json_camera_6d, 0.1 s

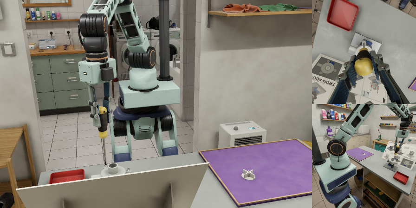R -168 43 960, 2 94 34, 63 -27 73, 31. Base. Camera 636, -2 -94 -34
{"arm": {"position": [-0.168, 0.043, 0.960], "rotation": [-0.776, -0.201, 0.598, 0.631, -0.274, 0.726], "gripper": 0.031}, "base": [0.000, 0.000, 0.000]}

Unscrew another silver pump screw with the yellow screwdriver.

{"arm": {"position": [-0.168, 0.046, 0.960], "rotation": [-0.976, -0.058, 0.212, 0.219, -0.333, 0.917], "gripper": 0.000}, "base": [0.000, 0.000, 0.000]}
